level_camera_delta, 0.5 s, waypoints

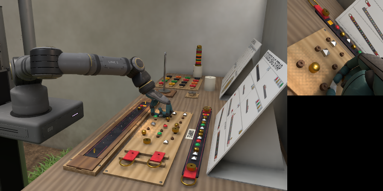R 70 356 906, 0 100 0, 95 0 -32, 6, tips 14 25 90, 15 51 91, 6 37 62. Base. Camera 1140, 0 28 96, 100 -1 0

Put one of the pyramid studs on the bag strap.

R486482503500500500494t500505498i501495498m500500498 B500500500
